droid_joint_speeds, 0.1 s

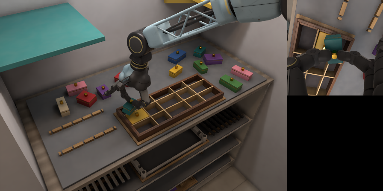R joints -3 31 3 94 7 47 2, 791 101 125, 13 13 -98, 99 -1 13, 9, tips 0 -19 157, 30 103 173, 0 13 159, -30 95 176. Torso joints 443. Camera 316 611 793, 46 -58 -67, -78 -63 0

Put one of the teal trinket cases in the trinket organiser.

[0.12, -0.07, -0.24, 0.20, 0.15, -0.29, 0.44, 1.00, 0.000, 0.000, 0.000, 0.000, 0.000, 0.000, 0.000, 0.000, 0.000, 0.000, 0.000, 0.000, 0.000]
